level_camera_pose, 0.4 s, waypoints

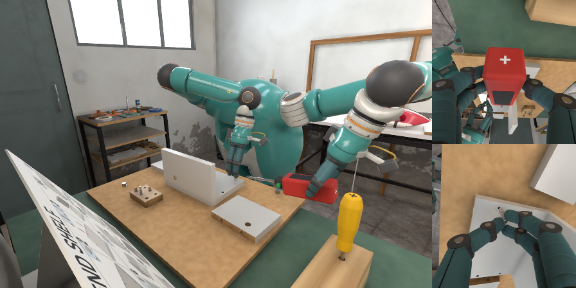R 48 318 658, -22 96 -19, -32 -25 -91, 0, tips 0 -7 145, 12 8 146, -12 4 145. L 206 248 431, -30 91 27, -67 1 -74, 35, tips 0 26 144, 12 -26 146, -12 -26 146. Base. Camera 391, -1 32 95, 100 3 0
R512580414478596481468475409000t500500500i500500500m500500500 L552562358470591527433501426035t500500500i500500500m500500500 B500500500

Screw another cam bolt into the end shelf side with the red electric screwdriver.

R512581414478596481468475409000t500504499i500495498m500499500 L552562358470591528433501426021t500471488i500526491m500527490
